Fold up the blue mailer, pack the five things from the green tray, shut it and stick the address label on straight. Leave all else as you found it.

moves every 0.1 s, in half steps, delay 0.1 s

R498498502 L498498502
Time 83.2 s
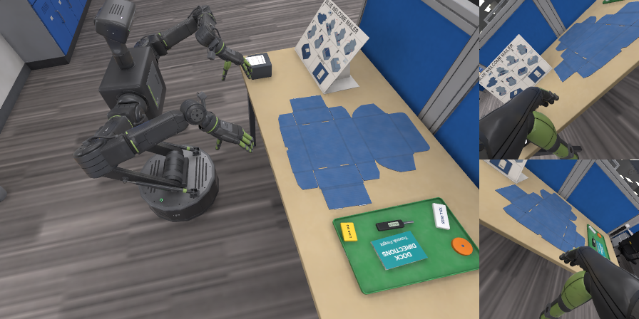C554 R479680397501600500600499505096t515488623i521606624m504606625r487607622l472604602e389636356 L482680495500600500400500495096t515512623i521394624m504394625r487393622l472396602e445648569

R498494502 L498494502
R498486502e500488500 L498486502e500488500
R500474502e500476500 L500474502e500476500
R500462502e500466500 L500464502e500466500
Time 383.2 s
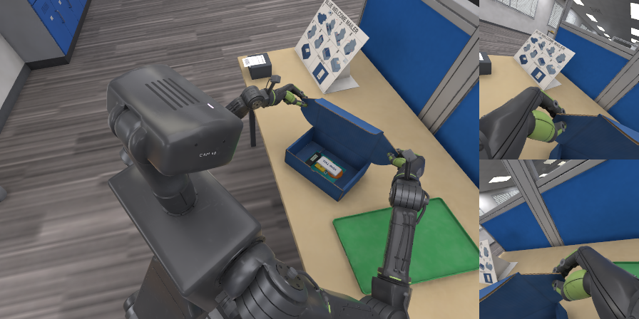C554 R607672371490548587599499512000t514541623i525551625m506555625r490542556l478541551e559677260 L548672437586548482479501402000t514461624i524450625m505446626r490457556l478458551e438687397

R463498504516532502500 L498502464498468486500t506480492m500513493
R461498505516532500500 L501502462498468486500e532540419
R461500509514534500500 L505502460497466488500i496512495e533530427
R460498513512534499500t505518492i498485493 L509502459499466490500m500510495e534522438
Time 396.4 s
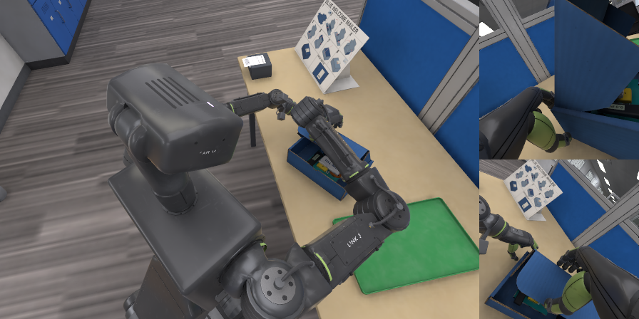C554 R553667395514598513572481567066t515506624i521587626m504587625r488588621l472590609e566644307 L561708433536590475407537502044t515483625i524424625m507424626r490460566l479461559e456663413

R486542486520500480500t500501500
R495542495514498486500
R504542502507500493500i500500499e499518490
R511544507500500498500t501502500 Le502494504
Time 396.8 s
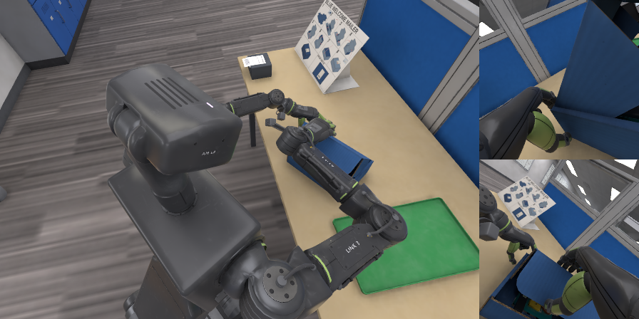C554 R551676394527593525568463563068t514505624i521588626m504588625r488588621l472590609e566650304 L561708433536590475407537502044t515483625i524424625m507424626r490460566l479461559e456663413

R517542512496500503500t501503500
R517542512495500505500i500498500
R511542507495500505500t501505500
R502544498
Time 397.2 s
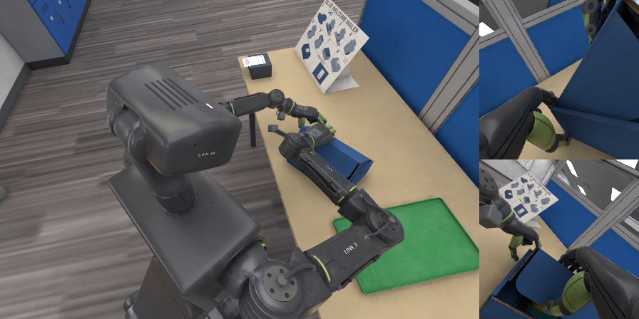C554 R554684397525594523569466564070t515503624i521589625m504589625r488588621l472590609e565654303 L561708433536590475407537502044t515483625i524424625m507424626r490460566l479461559e456662414

R495540491t501507501i500497501m500498501 L498498498
R495528493t501507501m500497501
Rt501507501
R502506498t501507500i501498501m500497500
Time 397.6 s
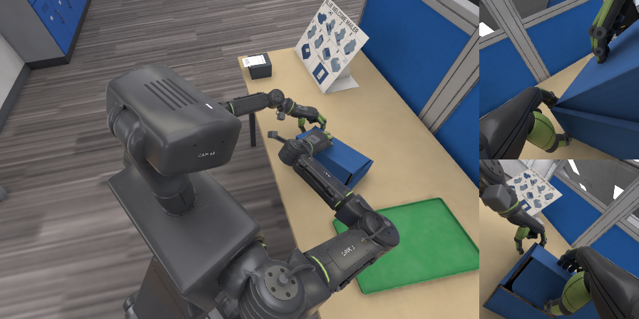C554 R553690396525594523569466564069t515504624i521588625m504588626r488588621l472590609e564656303 L561708432536590475407537502044t515483625i524424625m507424626r490460566l479461559e455662414

Rt500506500i500497500m500499499r500495500l500494500
R502504498498500504500t500508500i500495500m500498499
R500504496489502511500
R499502494480502520500r500499500e501484510
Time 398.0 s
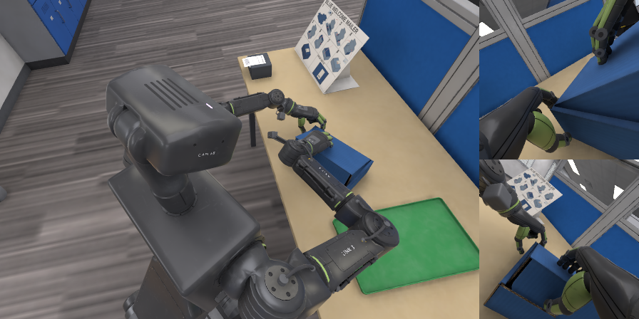C554 R553691396523595522569468565067t515505624i521587625m504588625r488584621l472584609e564656303 L561708433536590475407537502044t515483625i524424625m507424626r490460566l479461559e456662414

R497502494477500523500t500506500i500496500r500499500
R497502492477500523500t499503500r500499500
R497506492477500523500t500504500i500494500m500495500l500499500
R499508494477500523500t500501500i500498500m500497500r500504500l500503501
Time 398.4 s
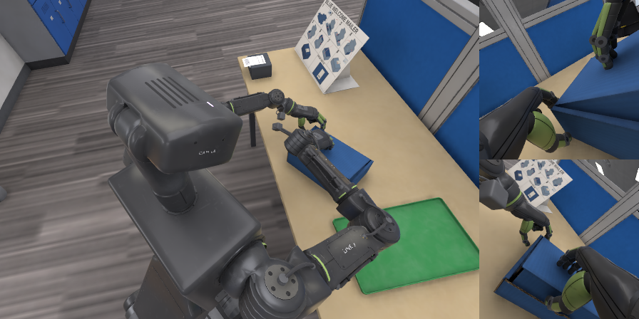C554 R552691394507600506573491568061t515511625i521586625m504588625r488583621l472584609e564653305 L561708433536590475407537502044t515483625i524424625m507424626r490460566l479461559e455662414

R498510496479500524500t500495500i500502500m500500501r500505500l500506500
R498512498481500520500
R500508498489500511500
hold
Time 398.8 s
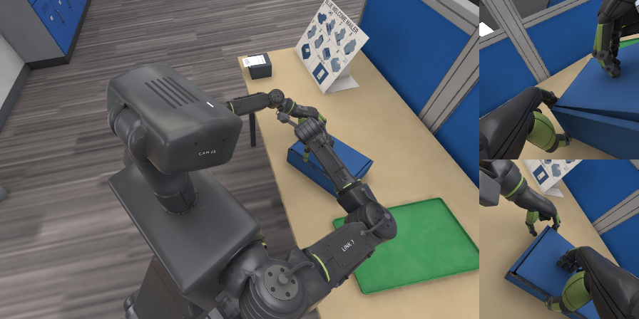C554 R551694394492599492573512568065t515507625i521587625m504588625r488587621l472588610e562652308 L561708433536590475407537502044t515483625i524424625m507424626r490460566l479461559e455662414

hold
R500498498
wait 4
R500506498495500505500 L498498498
R502514498491500511500 L496500498
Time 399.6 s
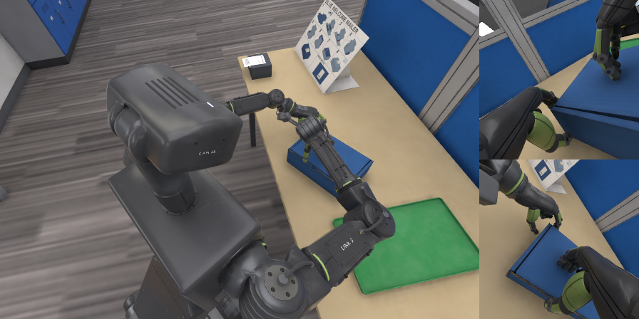C554 R551694394491599491573513567066t515507625i521588625m504587625r488587621l473588610e562652309 L561708433536590475407537502044t515483625i524424625m507424626r490460566l479461559e455662414

Rm501500500
R500506496498500504500
R498508496
hold
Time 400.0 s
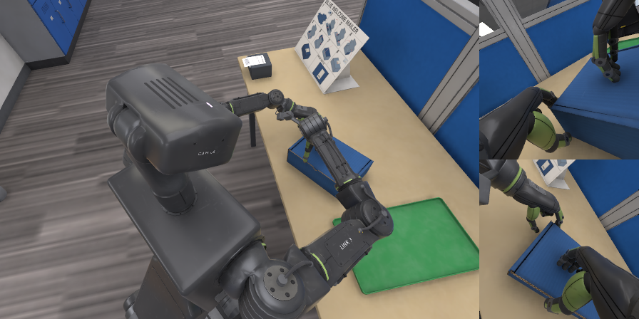C554 R551695394486598488572518567065t515506625i521587625m504587625r488587621l473588610e562652309 L561708433536590475407537502044t515483625i524423625m507424626r490460566l479461559e455662414

Rm500501500
hold
L500498498
hold
Ri500501501 L500498498
Rm499501500
hold
Ri500501500
R500488486 L500476504
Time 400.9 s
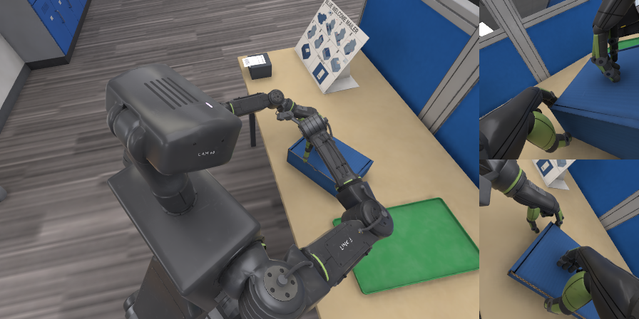C554 R551695394487598489572518567066t515506625i521587626m504588625r488587621l473588610e562652309 L561708433536590475407537502044t515483625i524424625m507424626r490460566l479461559e456662414

R504456468 L500436514
R508428447 L483416520
R511428423 L454426517
R516446417500496500500t500511500i500490500m500488500r500488500l500491500 L426448513
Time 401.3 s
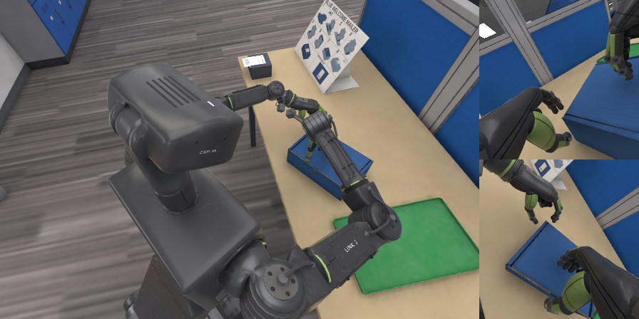C554 R553685386486598488572519567066t515506625i521588626m504588625r488587621l473588610e567649302 L558696436536590475407537502044t515483625i524424625m507424626r490460566l479461559e449656419

R521464426502486498500i500489500e536486432 L412462514e415484524
R527480439502474496500t500511500i500490500m500488500r500488500l500492499 L410468513t500494500i500504500m500506500e413480520
R534490450505468495500t500510500i500488500m500488500r500488500l500492499 L414472510500498500500e416484512
R536496454505464495500t500510500i500487500m500488500r500489500l500490500 L429478502502492496500t500494500i500504500m500506500
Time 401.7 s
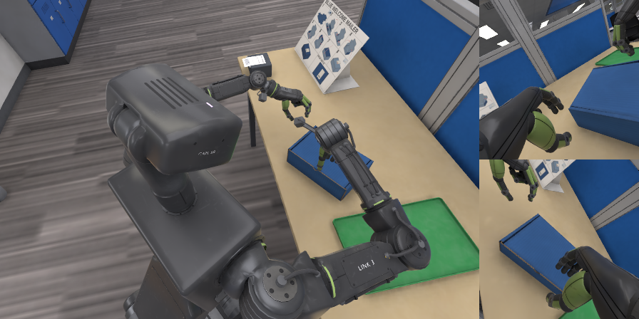C554 R558679371490599488563515577043t515517625i521576626m504575625r488575621l473578609e574647286 L539688440536590476407537501039t515480625i524425625m507427626r490460566l479461559e429652424

R536498454505464495500t500510500i500493500m500495500r500495500l500490500 L451484490507482489500i500504500
R536498456507464495500t500504500i500495500m500496500r500497500l500495500 L468490480512474485500t500494499m500503499
R534498456507464495500m500499500l500497500 L475492475514472484500t500499500m500501500
R531498457507466495500t500505499i500495499m501497500 L479492475512476483500
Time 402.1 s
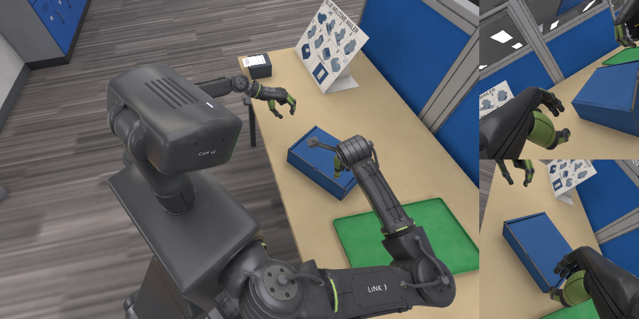C554 R566678362498600491540509591024t515527625i521566626m504566625r488566622l472568609e577647270 L530685438546588489411545490028t515474624i524430625m507431625r490460566l479461559e412649423

R526500465507472495500t500501500i500499500m500499500r500499500 L485494476510480487500m500499500
R524500471504478497500t500502500 L488496478507484489500
R523498473504478497500i500501500 L490494479508484487500
R526498467505474495500 L486494478510480487500
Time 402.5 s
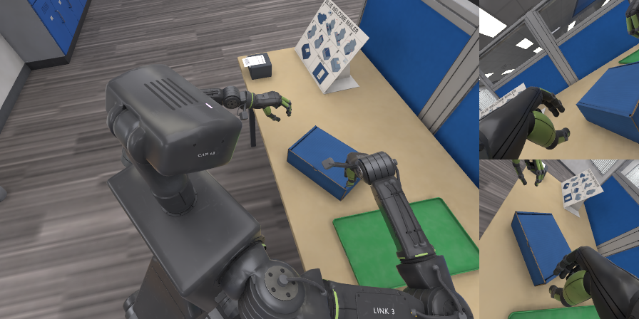C554 R572678355504600496520503598020t515529625i521564626m504564625r488565622l472567609e577646258 L527684434556583502419555482029t515475625i524430625m507431625r490460566l479461559e404652420

R529498461505470495500 L483494478512476485500
R531498457507468495500 L481492478512474483500
R536498456507464495500 L481494478514472482500
R536498456507464495500 L481496478514470482500
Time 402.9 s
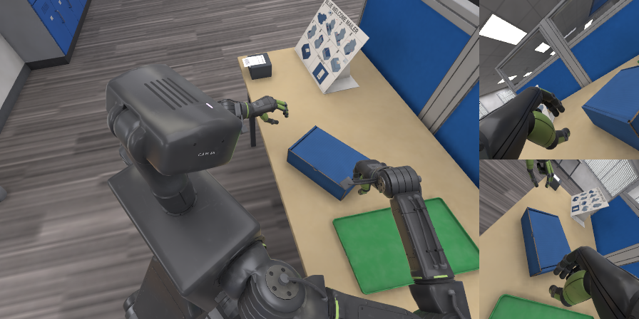C554 R579678347509600502497498600020t515529625i521564625m504564625r488565622l472567609e575644247 L523682430563575519430566473030t515475625i524430625m507431625r490460566l479461559e400673405

R536500456507464493500 L481496478514470484500
R536500456507464493500 L481496478514470484500
R533498458505464495500 L481496476514470482500
R521498472502476496500 L483496476514472482500
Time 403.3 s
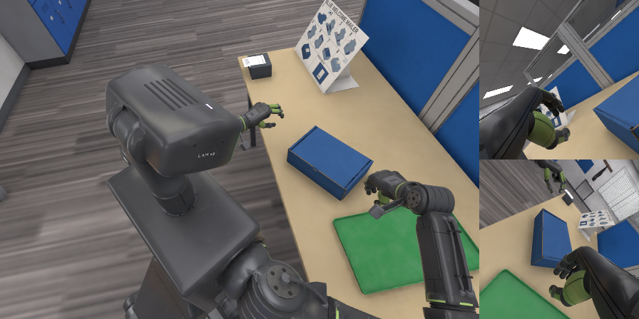C554 R587678338512599510470494595020t515529625i521564625m504564625r488565622l472567609e573642239 L519681426566563541447578466030t515475625i524430625m507431625r490460566l479461559e403693379

R507498491 L483496478514472484500
L488498486509482491500
L495498493
hold
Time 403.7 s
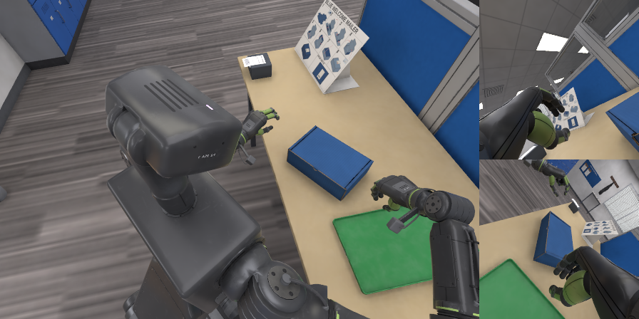C554 R590678335512599512464494593020t515529625i521564625m504564625r488565622l472567609e573642239 L516680422564553556459585465030t515475625i524430625m507431625r490460566l479461559e409700359

hold
R498498500
hold
hold
